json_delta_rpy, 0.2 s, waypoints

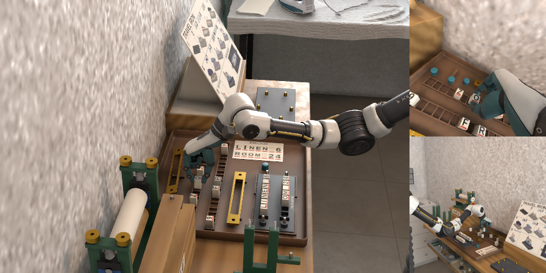R 601 -462 925, 11 18 -98, 85 -52 0, 5, tips 15 31 124, 16 59 125, 7 44 67, -10 40 59, -21 40 53. Base. Camera 1086 721 1874, -33 -77 -54, -92 40 -1

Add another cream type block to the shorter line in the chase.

{"arm": {"position": {"x": -15.8, "y": 14.9, "z": 20.0}, "rotation": {"roll": 0.0, "pitch": 0.1, "yaw": 0.1}, "grip": 0.00, "thumb": {"thumb_x": 1.0, "thumb_y": 12.5, "thumb_z": -3.9}, "index": {"index_x": 1.9, "index_y": -12.0, "index_z": -4.1}, "middle": {"middle_x": 0.0, "middle_y": 0.0, "middle_z": -2.3}, "ring": {"ring_x": -0.1, "ring_y": 0.1, "ring_z": -0.6}, "little": {"little_x": 0.1, "little_y": 0.8, "little_z": -1.4}}, "base": {"forward": 0.0, "left": 0.1, "turn_left": 0.0}}
